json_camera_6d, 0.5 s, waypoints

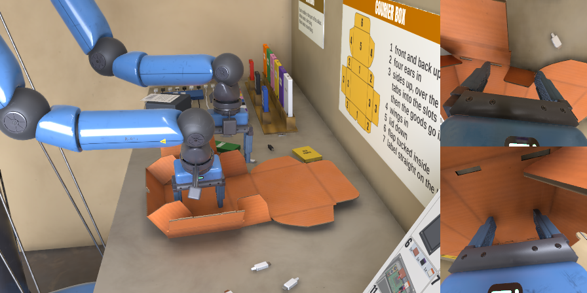R -46 125 1073, 0 73 69, -99 12 -12, 80. L 16 28 1196, -1 92 39, 99 -5 14, 94. Base. Camera 557, -6 -92 -40
{"right": {"position": [-0.046, 0.125, 1.073], "rotation": [0.167, 0.677, -0.717, -0.986, 0.118, -0.118], "gripper": 0.080}, "left": {"position": [0.016, 0.028, 1.196], "rotation": [-0.152, -0.385, 0.910, 0.988, -0.053, 0.142], "gripper": 0.094}, "base": [0.000, 0.000, 0.000]}

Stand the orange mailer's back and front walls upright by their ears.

{"right": {"position": [-0.048, 0.138, 1.081], "rotation": [0.170, 0.681, -0.712, -0.985, 0.114, -0.127], "gripper": 0.080}, "left": {"position": [-0.031, 0.007, 1.178], "rotation": [-0.146, -0.385, 0.911, 0.986, 0.024, 0.168], "gripper": 0.094}, "base": [0.000, 0.000, 0.000]}
